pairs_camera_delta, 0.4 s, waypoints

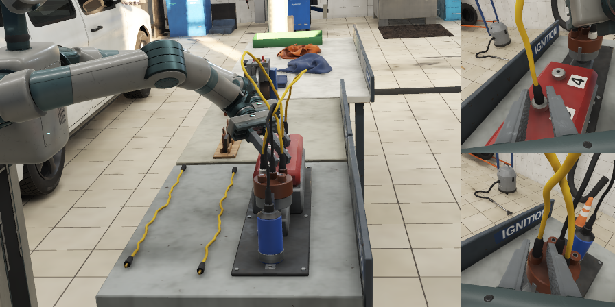R 127 15 1814, 48 65 -59, -86 21 -47, 28. L 146 -33 2054, 42 65 -63, -90 19 -40, 28. Base. Camera 766, -6 -95 -30

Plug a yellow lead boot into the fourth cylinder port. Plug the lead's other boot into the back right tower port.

R: position x=-4 y=-2 z=+6 rotation rx=+0.3 ry=-0.4 rz=+0.1 | L: position x=-2 y=-1 z=+4 rotation rx=-0.1 ry=-0.3 rz=+0.0 grip=+1 | base forward=-1 left=+0 turn_left=+0.0
